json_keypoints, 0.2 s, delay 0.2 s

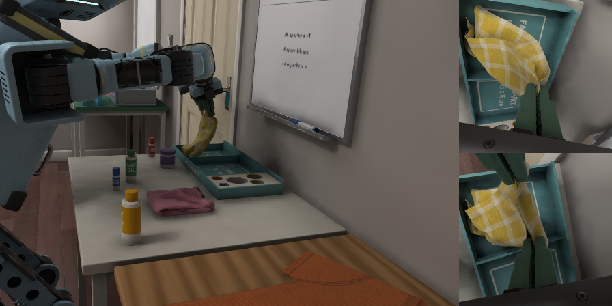R 687 38 972, 38 15 -91, 92 -21 34, 3. L 701 122 979, 27 -38 -88, 90 -22 37, 2. Base. Camera -164 -1257 1248, 57 78 -26, 82 -57 7
{"right": {"points": [641.9, 19.9, 1081.9, 676.6, 40.7, 968.4, 697.6, 35.8, 976.2]}, "left": {"points": [669.0, 168.3, 1085.0, 711.1, 120.0, 983.0, 691.0, 124.8, 974.8]}, "base": [0.0, 0.0, 0.000]}

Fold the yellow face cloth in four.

{"right": {"points": [667.9, 14.0, 1044.8, 710.7, 32.6, 933.6, 733.1, 27.4, 944.2]}, "left": {"points": [696.0, 163.8, 1047.8, 745.2, 113.5, 950.2, 727.8, 117.7, 941.3]}, "base": [-0.1, 0.1, 0.000]}
